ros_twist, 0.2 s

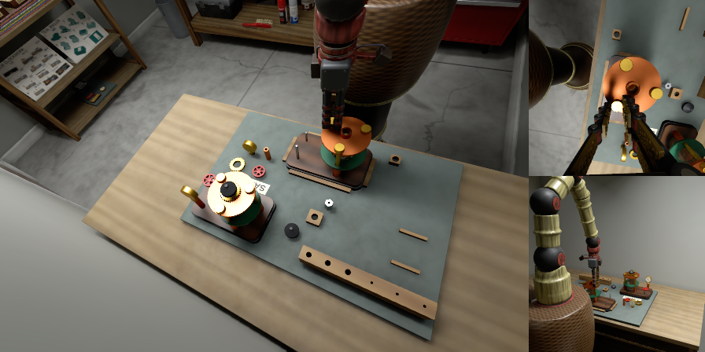R 407 159 183, 0 0 -100, 82 58 0, 22. Base. Camera 753 421 668, -22 -47 -85, -72 67 -19

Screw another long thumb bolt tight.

twist: {linear: {x: -0.002, y: -0.001, z: 0.000}, angular: {x: 0.00, y: 0.00, z: -2.00}}
gripper: {position: 0.013}
cmd_vel: {linear: {x: 0.000, y: 0.000}, angular: {z: 0.00}}
